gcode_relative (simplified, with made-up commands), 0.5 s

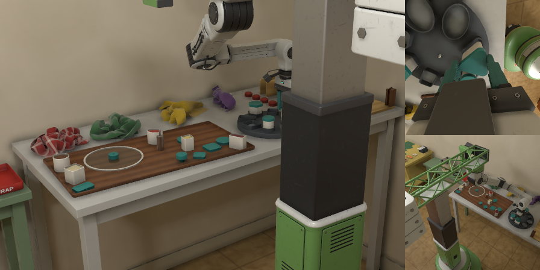R 542 -391 103, 0 0 -100, -100 -4 0, 54. Base. Camera -1069 922 810, 80 -47 -37, -51 -86 -3

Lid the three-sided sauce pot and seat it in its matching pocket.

G91 G1 X0.2 Y-0.2 Z-13.5 A0.0 B0.0 C0.0 S43.1
